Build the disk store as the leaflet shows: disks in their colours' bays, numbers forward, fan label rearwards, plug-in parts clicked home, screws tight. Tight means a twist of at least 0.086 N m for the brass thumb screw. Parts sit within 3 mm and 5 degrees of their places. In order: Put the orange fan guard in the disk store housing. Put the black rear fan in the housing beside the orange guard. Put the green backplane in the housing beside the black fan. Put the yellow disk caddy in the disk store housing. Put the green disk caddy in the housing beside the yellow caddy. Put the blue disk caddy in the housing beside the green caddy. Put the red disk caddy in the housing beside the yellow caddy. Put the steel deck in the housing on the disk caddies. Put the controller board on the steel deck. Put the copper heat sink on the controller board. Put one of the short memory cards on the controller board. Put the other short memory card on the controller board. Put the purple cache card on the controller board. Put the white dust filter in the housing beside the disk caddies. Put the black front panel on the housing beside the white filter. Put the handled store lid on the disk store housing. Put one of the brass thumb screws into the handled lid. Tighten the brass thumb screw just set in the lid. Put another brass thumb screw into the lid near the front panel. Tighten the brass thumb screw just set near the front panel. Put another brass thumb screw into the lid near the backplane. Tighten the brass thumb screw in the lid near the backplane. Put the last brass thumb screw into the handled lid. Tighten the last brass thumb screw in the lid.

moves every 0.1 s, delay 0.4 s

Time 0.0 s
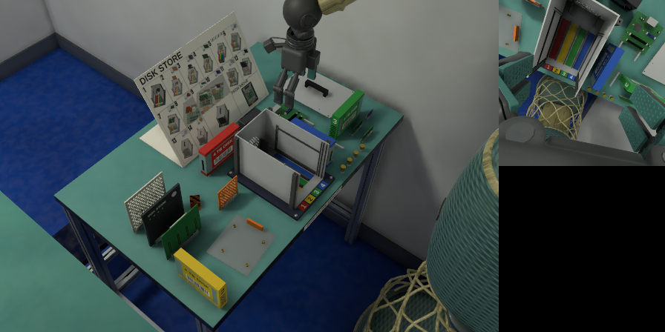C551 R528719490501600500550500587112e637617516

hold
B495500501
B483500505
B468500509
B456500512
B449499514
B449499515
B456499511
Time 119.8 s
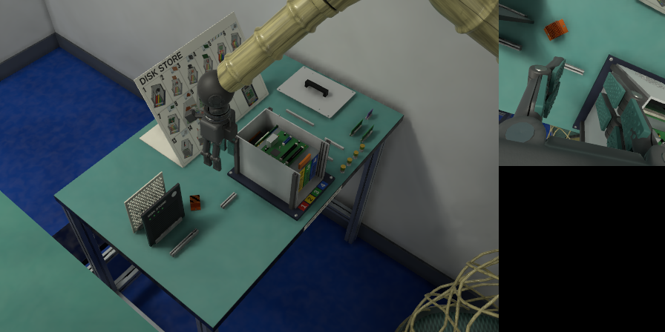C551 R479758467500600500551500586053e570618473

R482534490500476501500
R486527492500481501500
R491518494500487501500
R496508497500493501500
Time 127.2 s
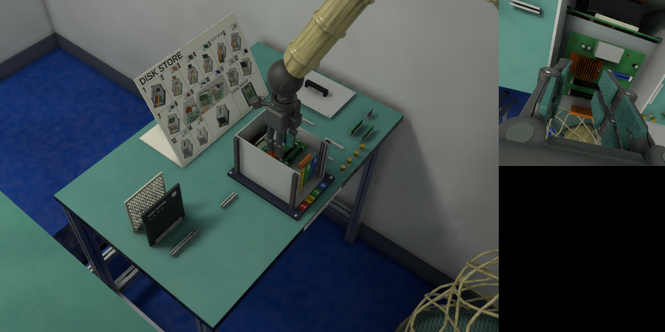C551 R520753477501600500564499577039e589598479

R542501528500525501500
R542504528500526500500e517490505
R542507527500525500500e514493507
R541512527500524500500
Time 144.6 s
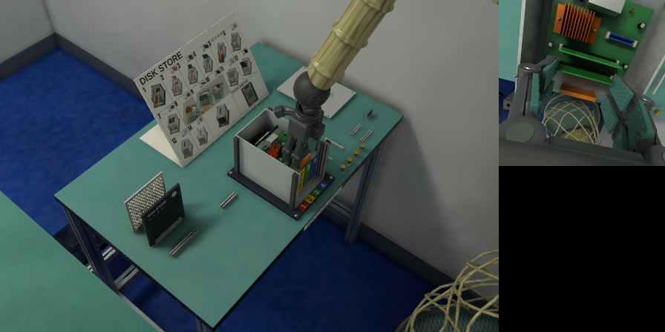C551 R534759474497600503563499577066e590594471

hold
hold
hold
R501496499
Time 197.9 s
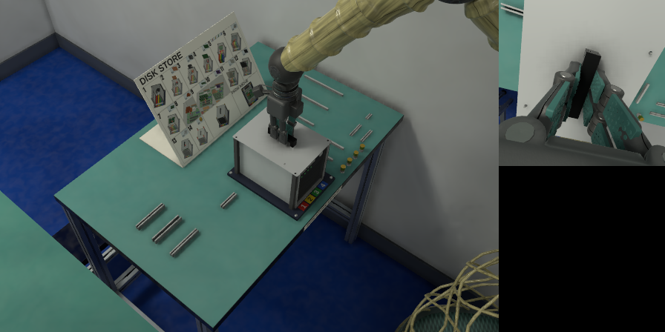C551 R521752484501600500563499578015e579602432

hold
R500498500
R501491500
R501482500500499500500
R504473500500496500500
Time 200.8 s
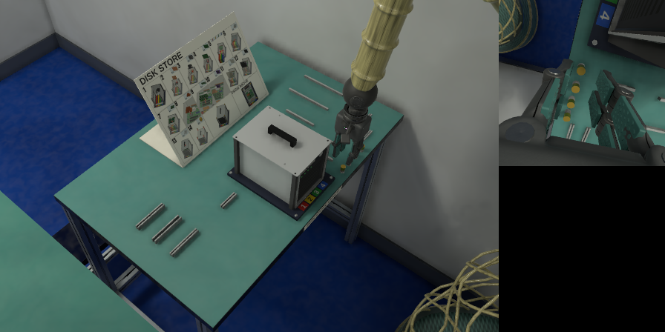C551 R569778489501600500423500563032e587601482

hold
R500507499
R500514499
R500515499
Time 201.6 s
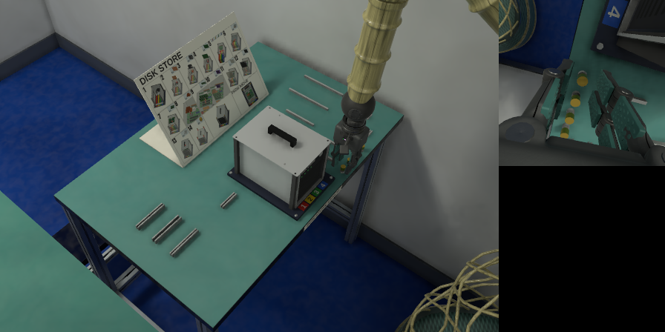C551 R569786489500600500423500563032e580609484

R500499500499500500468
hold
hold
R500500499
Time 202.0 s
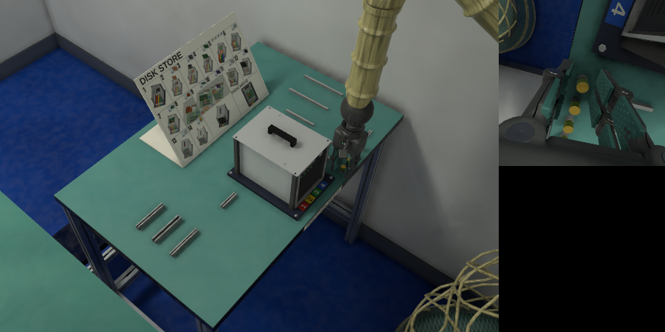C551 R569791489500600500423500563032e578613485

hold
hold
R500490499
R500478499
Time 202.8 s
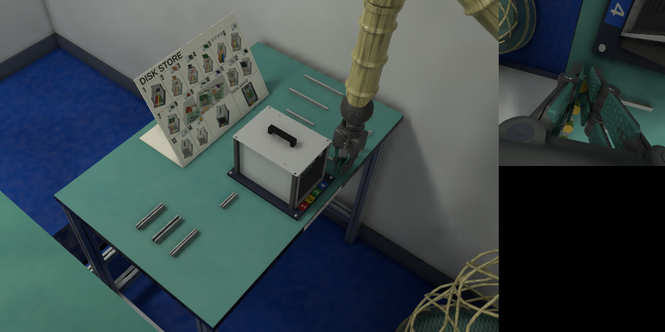C551 R569789489500600499423501563009e579611486

R489449498500504500500e536464479
R486450499501504499500e534468479
R478454499500507499500e527475479
R469461499500509500500
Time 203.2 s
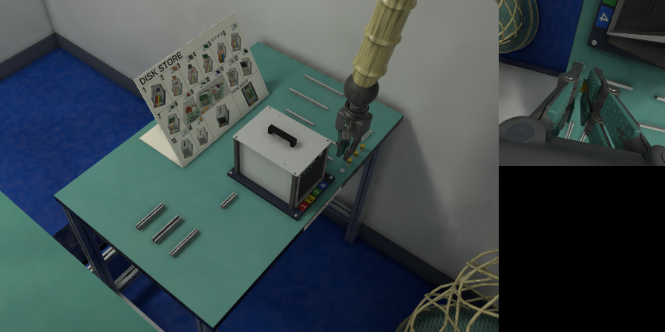C551 R569773489500600499423500563009e592595481

R459473498500512500500
R452482497500514500500
R449488497500515500500
R448490498500516500500
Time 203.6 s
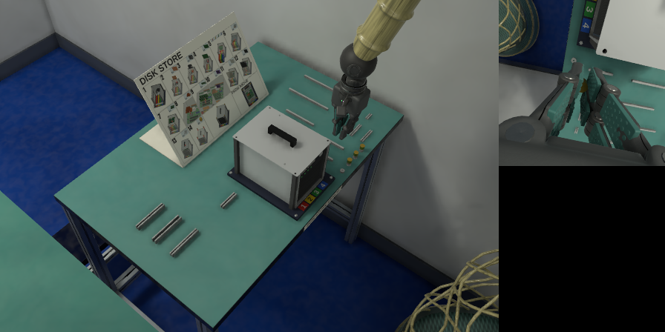C551 R562749488500600500428500570009e607581472

R448491498500516500500
R448492497500516501500e474517480
R448496497500516501500e472520481
R448501497500516501500e471524483
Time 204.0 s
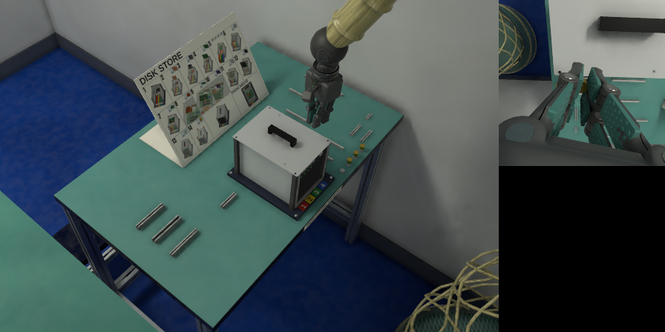C551 R545740488500600500441500581009e603581462

R448506498500515501500e469528486
R450510499500515501500e468531488
R454516498500514501500
R461520498500512501500
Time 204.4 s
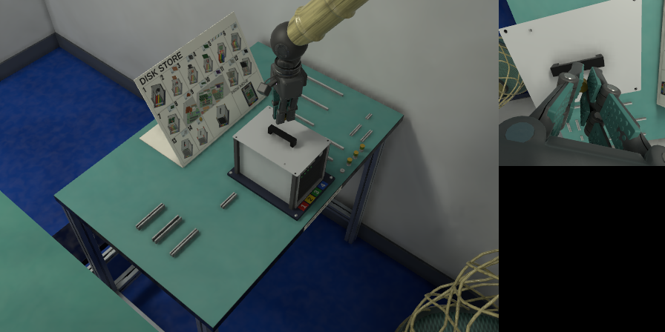C551 R519737487501600500466500594009e592589453

R476521499500507501500
R491518500500503501500
R499510501
hold
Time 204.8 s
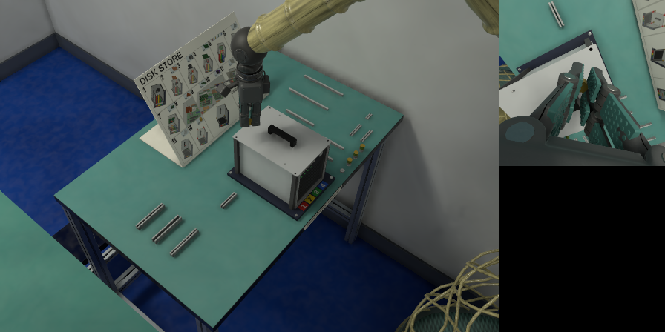C551 R497741486501600499488501599009e578602448

R501500500
hold
hold
hold
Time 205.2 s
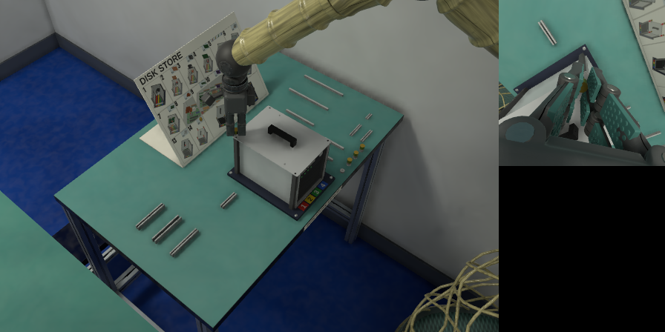C551 R490748485500600499495501600009e572610448

R500503499
R500507499501500500500
R500508499
R500506499
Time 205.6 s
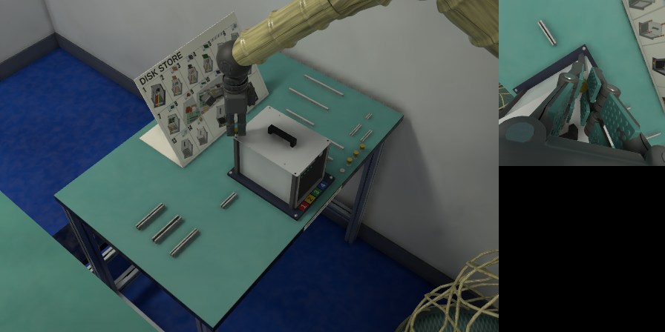C551 R490749485500600499494501600009e572610448

R501503500
hold
hold
R500500500500507500508
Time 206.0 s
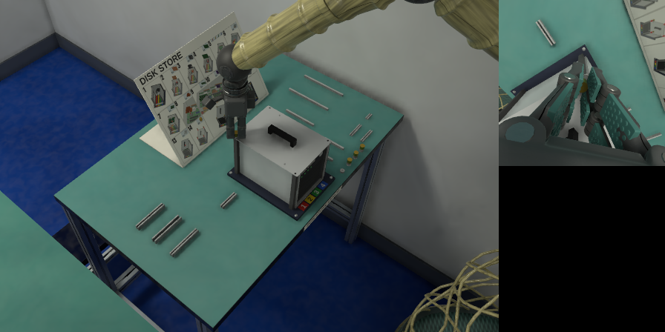C551 R490751485500600500494500600009e571611448

R500499500500517500500
R500499500500531500500
R500499499500543500500e494510470
R500499499500548500500
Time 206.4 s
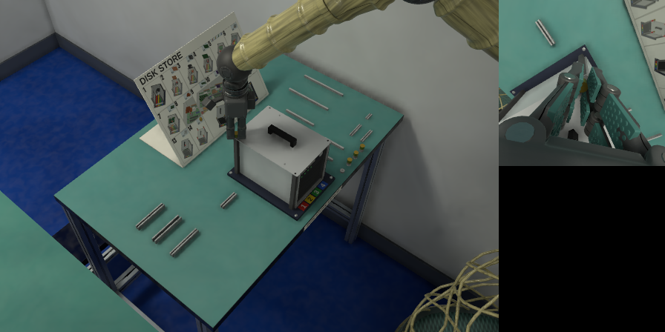C551 R490752485500600500494500600009e570612448

R500499499501549500500
R501499500501549500500
R501499500500549500500e494516470
R501499500500549500500
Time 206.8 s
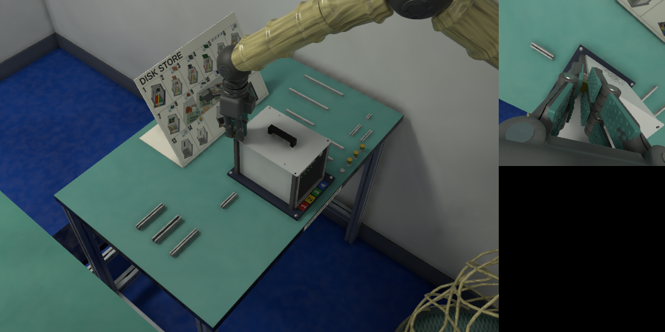C551 R490752485500600499546500589009e569614440

R501499499501548500500
R501499499501547500500
R500499499500546500500
R500499500500545500500e498507492
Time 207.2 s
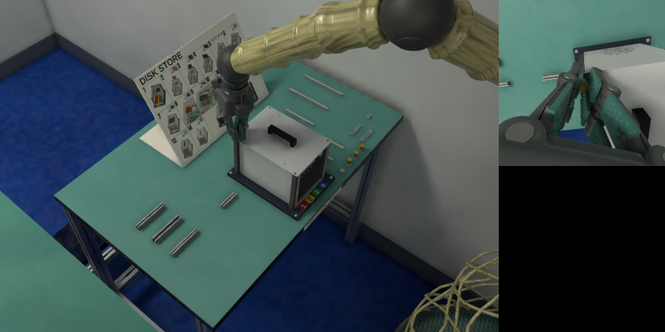C551 R490752485500600500590500543009e566620427

R501499500500544500500e500500500
R501499500500544500500e500499501
R501499500500545500500e501497503
R500499499500545501500e500500501
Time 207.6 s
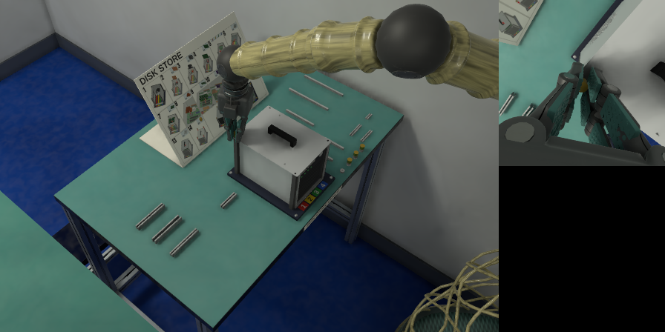C551 R490752485500600500593500464010e564627417

R500499499500545501500e500500499
R500499499500545500500e500500499
R501499499500544500500e500500500
R501499499500542501500e500500500
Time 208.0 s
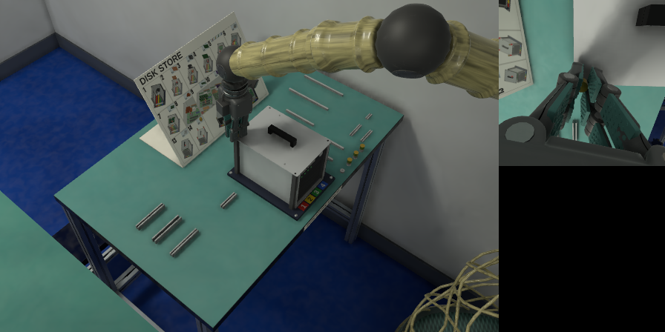C551 R490752485500600501551500414010e564627418

R501499500500532501500e501498502
R501499499500520500500
R500499499500509500500
R500499499500503500500
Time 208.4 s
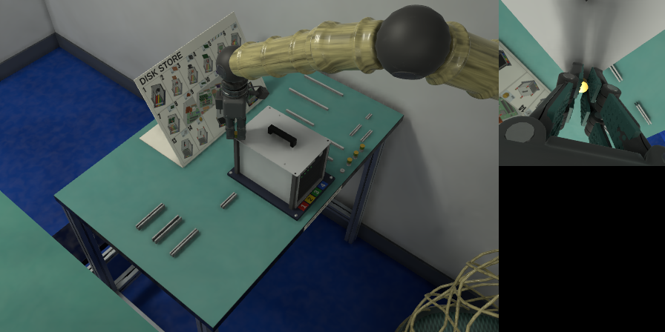C551 R490752485501600501486501401010e564627417

hold
hold
R501499500499492500510e502490513
R501499500499483500500e505482524
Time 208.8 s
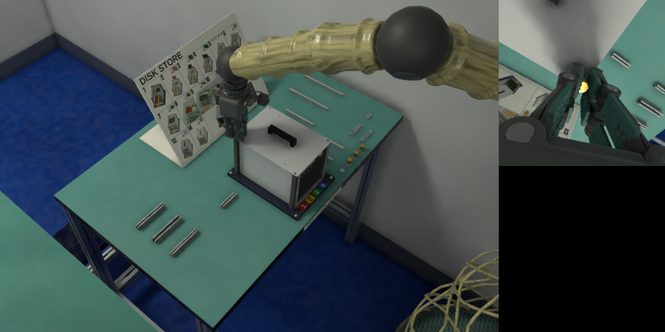C551 R490752485500600501461501408010e564627417

R501499500500467500500
R500498500500453500500
R500499499500446500500
R500499500500445500500
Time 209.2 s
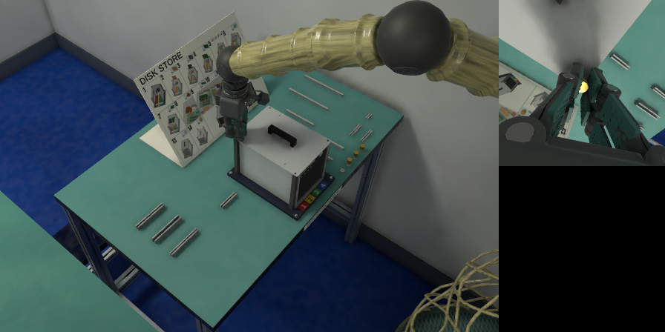C551 R490752485501600500468500405013e565626419

R500500500500446500500
R499499500500446500500
R500500500500446500500
R500500500500446500500
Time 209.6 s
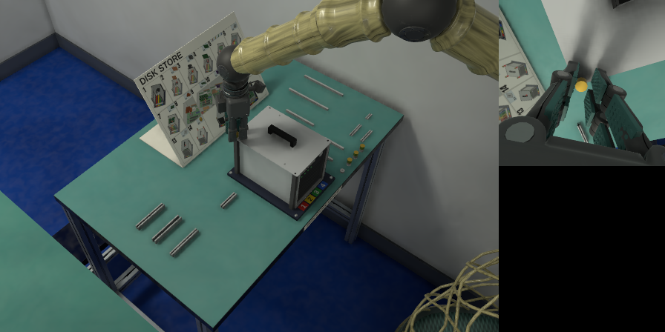C551 R490751485500600500527500404020e567618431

R500499500500445500500
R501499500500445499500e508493540
R501500500500446499500
R500500500500446500500
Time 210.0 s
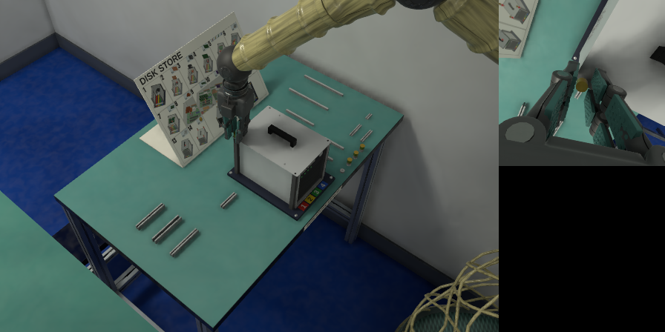C551 R490752485500600500593500464020e570612445

R500500500500446500500
R500499499500446500500
R500499499500446500500
R500500500500446500500
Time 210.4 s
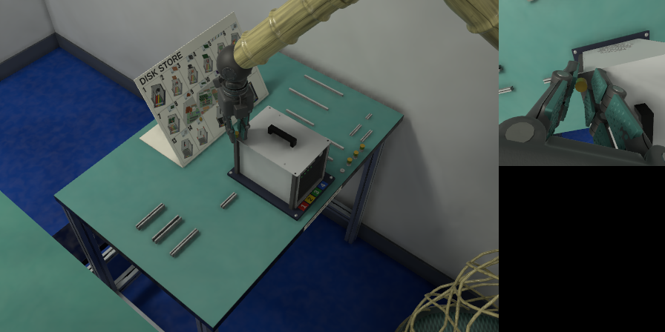C551 R490752485501600500589499545020e574610462

R500500500500446500500
R500500500500448500500e509509537
R501500500500462500500
R501500500500480500489
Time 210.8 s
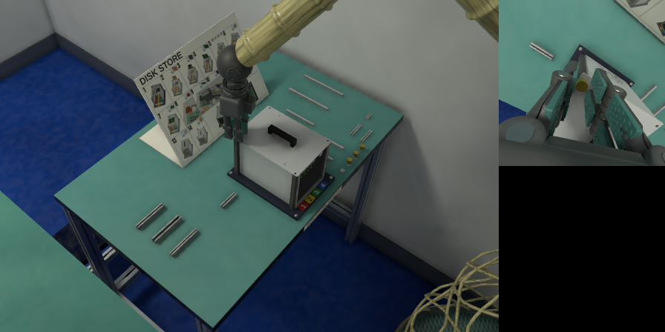C551 R490751485500600500528500596020e577610477

R500499499500499500500
R500499498500514500500
R500499500500533500500
R500499500500548500500
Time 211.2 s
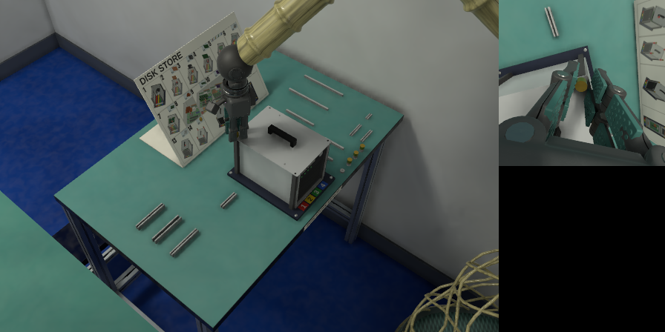C551 R490751485500600500466500594020e580613491

R500499500500554500500
R500499500500555500500
R500499500500555500500e492495464
R500499500501555500500
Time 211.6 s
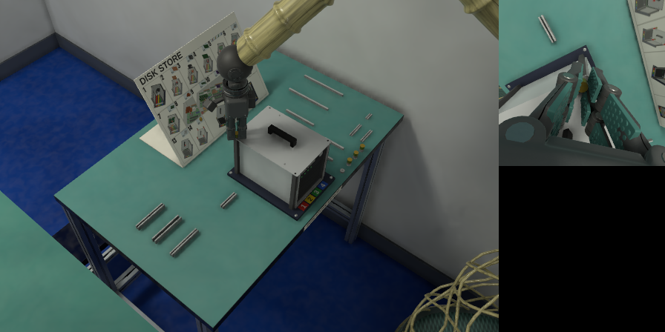C551 R490752485500600500494500600010e579612488

R500499500501554500500
R500499500500554500500
R500499500500554500500
R500499500500554500500
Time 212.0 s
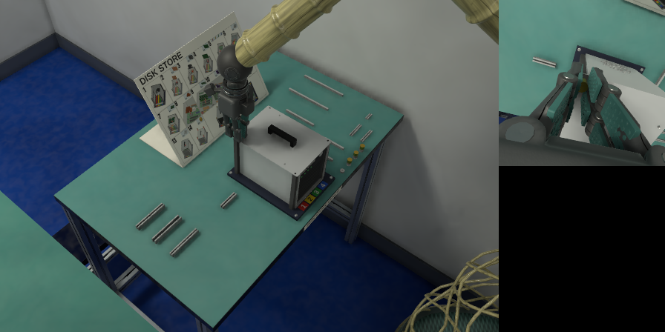C551 R490752485500600499570501571010e576610473

R500498500501554500500
R500498500501555499500e493509464
R500498500500555500500
R501498500500554500500
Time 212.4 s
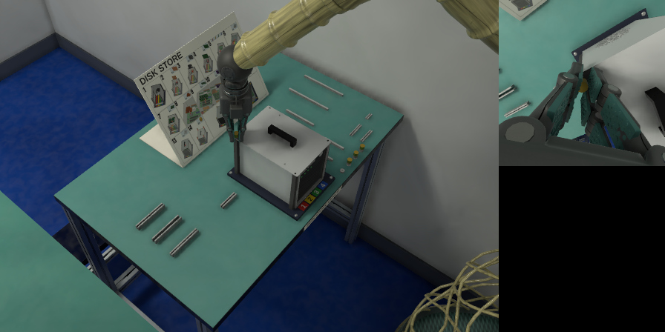C551 R490752485500600499600500497010e572610456

R501498500501554500500
R501498499501554500500
R501498499500554500500
R501498499500552500500
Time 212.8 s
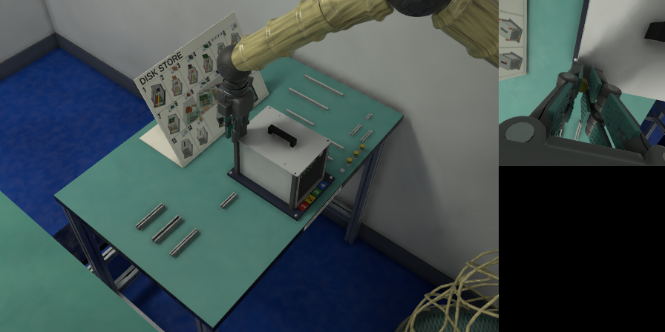C551 R490752485500600499565499424010e569614442

R501498500501538500500
R500498499501521500500
R500498499501509500500
hold
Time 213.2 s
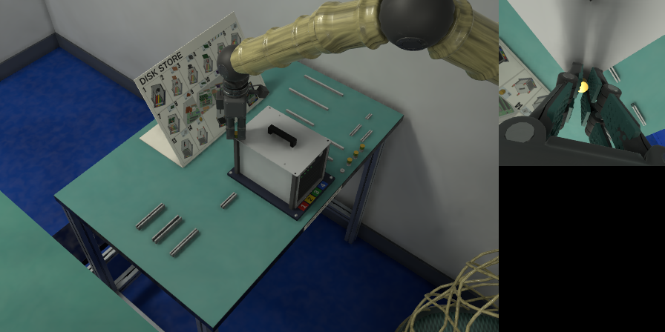C551 R490752485500600499489499401010e566620427

R501498500500500500500
hold
R500498500500498500509
R500498499500492500500
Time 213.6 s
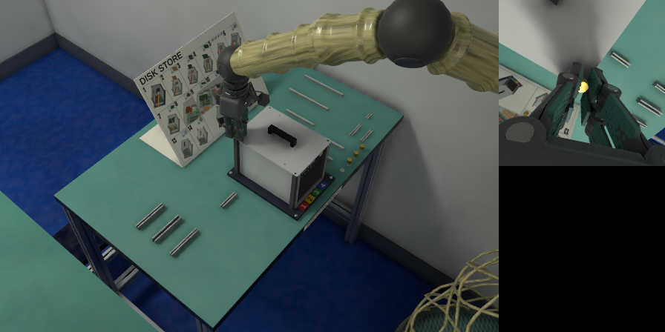C551 R490752485500600500461500408010e565624421

R500499499500484500500
R501501500500468499500
R501501501500453499500
R500499501500446500500
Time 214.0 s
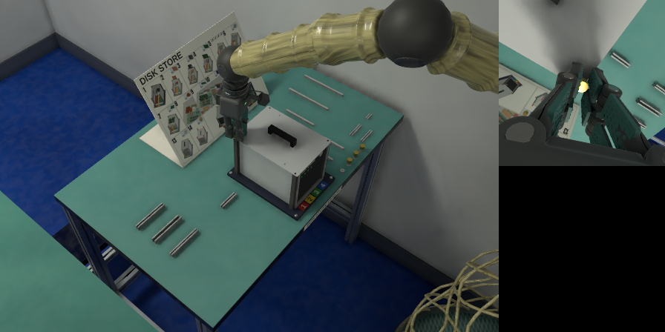C551 R490751485500600500463500407018e565624421

R500499500500445500500
R501499499500446500500
R500499499500446500500
R500500500500446500500
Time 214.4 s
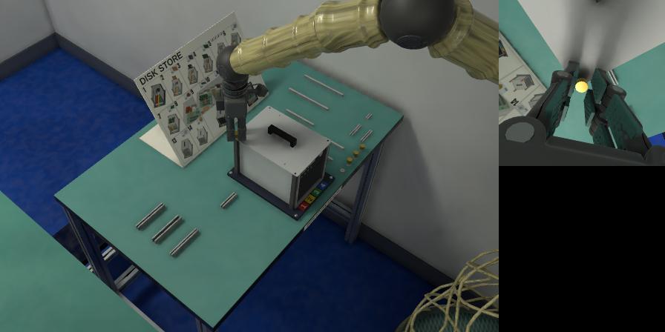C551 R490752485501600500507500400019e566620428

R500500500500446500500
R500499500500445500500
R501499500500445500500
R500500500500446500500
